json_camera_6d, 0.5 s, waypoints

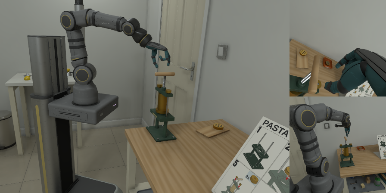R 81 -147 937, 19 94 29, 97 -14 -19, 26, tips 13 13 104, 13 66 106, 5 37 62. Base. Camera 503, 5 -95 -30
{"arm": {"position": [0.081, -0.147, 0.937], "rotation": [0.140, -0.323, 0.936, 0.971, -0.139, -0.193], "gripper": 0.026, "thumb": [0.013, 0.013, 0.104], "index": [0.013, 0.066, 0.106], "middle": [0.005, 0.037, 0.062]}, "base": [0.000, 0.000, 0.000]}

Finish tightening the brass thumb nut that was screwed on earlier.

{"arm": {"position": [0.072, -0.154, 0.983], "rotation": [-0.039, 0.080, 0.996, 0.985, -0.166, 0.052], "gripper": 0.026, "thumb": [0.014, 0.014, 0.104], "index": [0.013, 0.066, 0.106], "middle": [0.005, 0.036, 0.062]}, "base": [0.000, 0.000, 0.000]}
